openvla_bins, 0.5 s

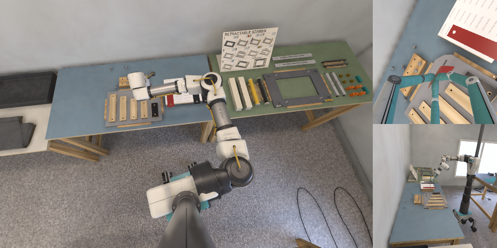R -262 -266 1088, -6 -17 98, 10 98 17, 0, tips 0 -5 198, 4 3 198, -3 3 198. Base. Camera 1138, 0 -36 -93

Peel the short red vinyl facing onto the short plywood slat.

90 156 168 126 129 129 39 128 128 128 128 128 128 128 128 128 128 128 128
